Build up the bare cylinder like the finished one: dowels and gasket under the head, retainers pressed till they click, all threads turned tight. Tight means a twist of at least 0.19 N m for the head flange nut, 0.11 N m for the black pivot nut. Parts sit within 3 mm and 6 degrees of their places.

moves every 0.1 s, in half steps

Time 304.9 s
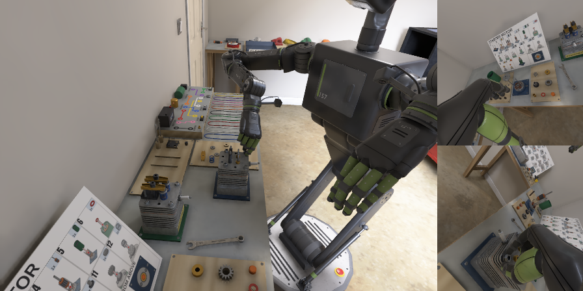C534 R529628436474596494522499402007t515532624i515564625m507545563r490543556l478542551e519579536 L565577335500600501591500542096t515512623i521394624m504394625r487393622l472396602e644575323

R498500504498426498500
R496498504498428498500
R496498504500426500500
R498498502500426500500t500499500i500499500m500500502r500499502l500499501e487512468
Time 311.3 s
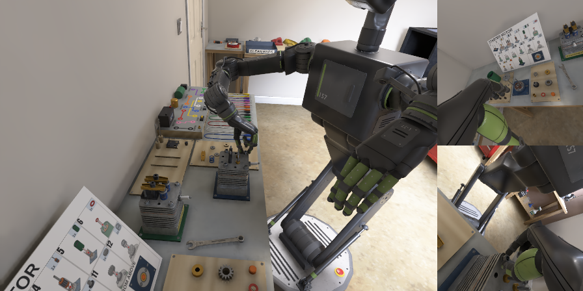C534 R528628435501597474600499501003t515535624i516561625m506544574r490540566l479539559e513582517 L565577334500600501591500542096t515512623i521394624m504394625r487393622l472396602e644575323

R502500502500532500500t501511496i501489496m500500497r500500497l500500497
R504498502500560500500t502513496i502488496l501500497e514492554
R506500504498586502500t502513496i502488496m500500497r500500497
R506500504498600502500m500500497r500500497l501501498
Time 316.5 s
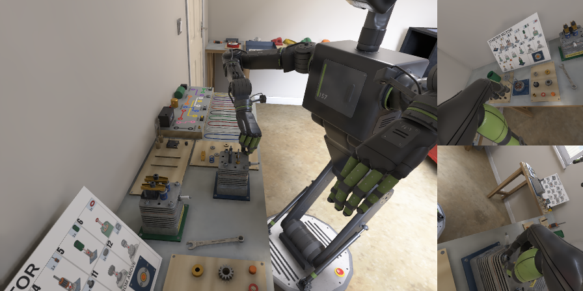C534 R529629435477596487544498410001t514536623i516559625m506544567r490540559l479540554e520578538 L565577334500600501591500542096t515512623i521394624m504394625r487393622l472396602e644575323

R504500502500576500500m500500497r500501498l500500498
R504500500500578500500
R502500500500584502500
R502500498500592502500t504511496m500501497r499501499l500501499
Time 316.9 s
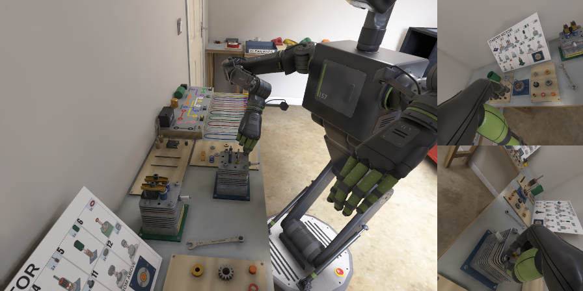C534 R529628435474597502485498401000t514537623i516559625m507544565r490541558l479540552e520586533 L565577334500600501591500542096t515512623i521394624m504394625r487393622l472396602e644575323

R500498498500586502500
R500498500500572502500
R502498500500548502500r500501499l500501499
hold
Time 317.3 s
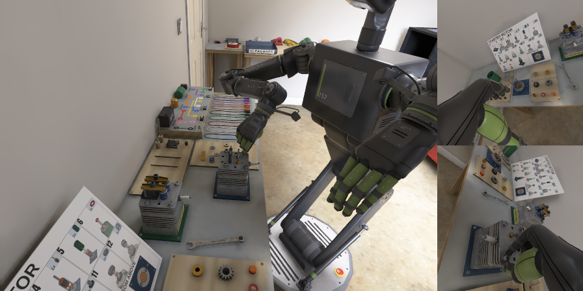C534 R529628435478597512444497417001t515536623i516559625m507545562r490542557l478541551e518595518 L565577334500600501591500542096t515512623i521394624m504394625r487393622l472396602e644575323

R502498502502504500500
hold
hold
R502498504500494500500t503510497i502489496r500501499
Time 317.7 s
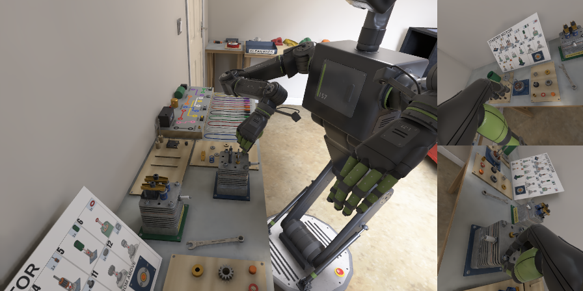C534 R529628435478597512444498417001t515536623i516559625m507545562r490542556l478542551e518595517 L565577334500600501591500542096t515512623i521394624m504394625r487393622l472396602e644575323

R502498504500484500500t501505499i501495499
R502498504500464500500t500499500i500501500r500499500
R504498506500444500500t500498500i500502500r500499501
R502500508500426500500e510450578
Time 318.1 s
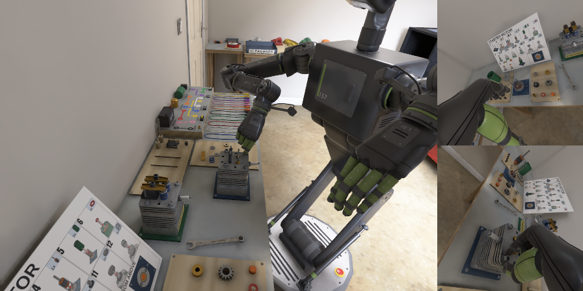C534 R529628435474597505473498404004t515535624i516562625m507545562r490542556l478542551e519591525 L565577334500600501591500542096t515512623i521394624m504394625r487393622l472396602e644575323

R500502508500412500500t500499500e510434576
R498502508500412498500e508438558
R498500508500420498500i500499500
R498500506500426498500
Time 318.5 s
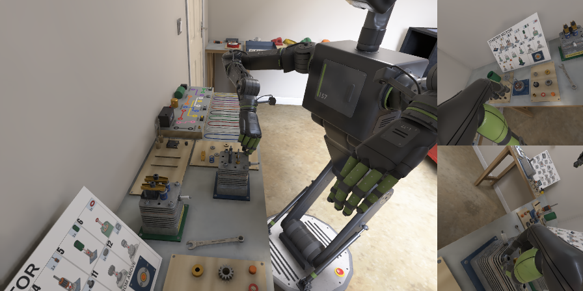C534 R529628436476596490535499406005t515534624i516562625m507545562r490542557l478542551e520579537 L565577334500600501591500542096t515512623i521394624m504394625r487393622l472396602e644575323

R498500504500426498500
R496500504500424500500
R498500504500422500500
R498500504500410500500i500498500
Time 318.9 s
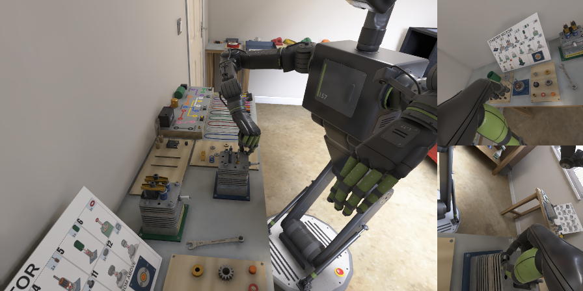C534 R528629436485596478580499441005t515534624i515563625m507545562r490542557l478542551e518577534 L565577334500600501591500542096t515512623i521394624m504394625r487393622l472396602e644575323

R498498502500398500500i500498499
R496498500500402500500
R498498500502416500500i500498499
R500498500500446500500
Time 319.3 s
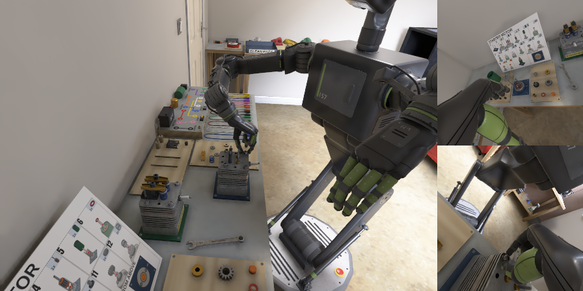C534 R528629435502596474600499503005t515534624i515561625m507545562r490542557l478542551e513580519 L565577334500600501591500542096t515512623i521394624m504394625r487393622l472396602e644575323

R500498502500478500500
hold
hold
Ri500499500
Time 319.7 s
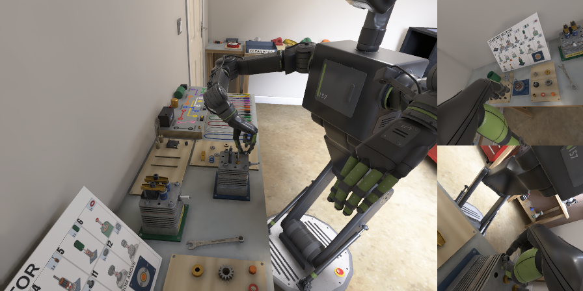C534 R528629436503596474600499508005t515534624i516561625m507545562r490542557l478542551e512580516 L565577335500600501591500542096t515512623i521394624m504394625r487393622l472396602e644575323

hold
hold
R502500500
hold
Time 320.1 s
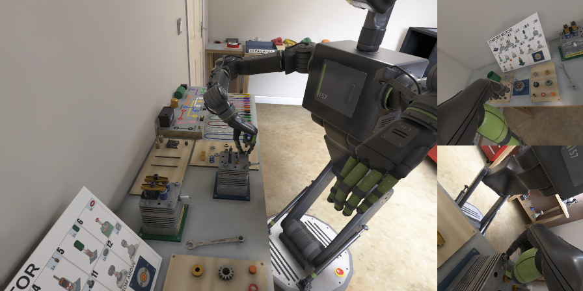C534 R528629435503596474600499508005t515534624i515561625m507545562r490542557l478542551e512580516 L565577334500600501591500542096t515512623i521394624m504394625r487393622l472396602e644575323

hold
R500498502500504500500t500500501i500499501m500499506r500499504l500498504
R500498502500506500500t499502501i500497501m500498512r500499510l501497509
R502498504500506500500t500500501i500498500r500499509
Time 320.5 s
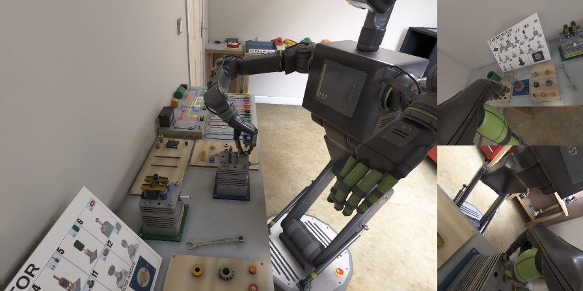C534 R528628435502597474600499505003t515534624i515561626m507543571r490540563l479539557e512580516 L565577334500600501591500542096t515512623i521394624m504394625r487393622l472396602e644575323

R502500504500508500500t500503499i501496498m499500506r500500505l501500504
R502500502500528500500t501508497i501492497m500500498r500501498l500501498
R504500504500554500500i501492497r500500497l501500497
R504500506500582500500t501509497i501491497r500500497l501500497
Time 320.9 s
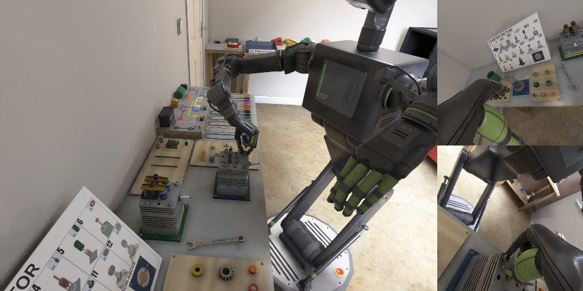C534 R528629435494597475597499475001t514536624i516559625m507543571r490541563l479539557e514580522 L565577334500600501591500542096t515512623i521394624m504394625r487393622l472396602e644575323

R504500504498598500500t503509497i502491497m500500497r500500497l501501498e527486579
R506498502498594500500t504510496i502489496m500500497l500500498
R504500502498584500500m500500497r500500497l500500498
R504500502500576500500t504512497i502488496m500500497r500500497l500500498
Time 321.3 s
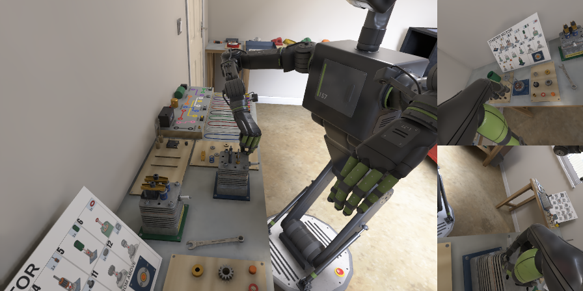C534 R528629435480597483561498420000t514536623i516559625m507543568r490541560l479540554e519578536 L565577334500600501591500542096t515512623i521394624m504394625r487393622l472396602e644575323

R504500502500574500500m500500497l500501498e511510516
R504502502500576500500m500500497r500501497l500501498
R504502502500576502500
R504502500500584502500t504512496m500501498l500501499
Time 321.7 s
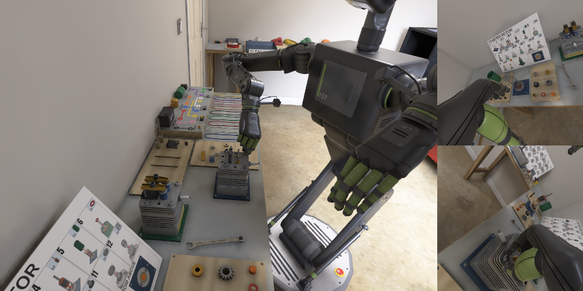C534 R529628435474597496508498400000t513536624i517559625m507544565r490541557l479541552e520581536 L565577334500600501591500542096t515512623i521394624m504394625r487393622l472396602e644575323

R502500498500592500500i501488496r499501499l500501499
R500500498500590500500
R500500498500582502500
R500498500502556502500
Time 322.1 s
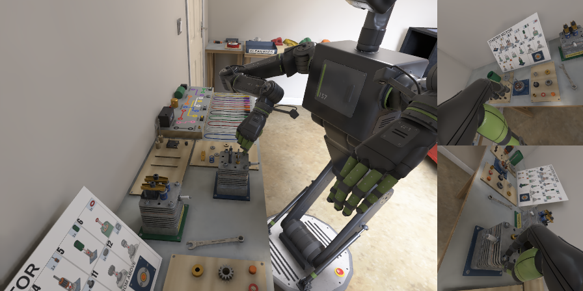C534 R529628435478597510449497414001t514536624i516559625m507545563r490542556l478542551e517592522 L565577334500600501591500542096t515512623i521394624m504394625r487393622l472396602e644575323

R502498502502526502500
hold
hold
Rt504511496i502488496m500501499r500501499
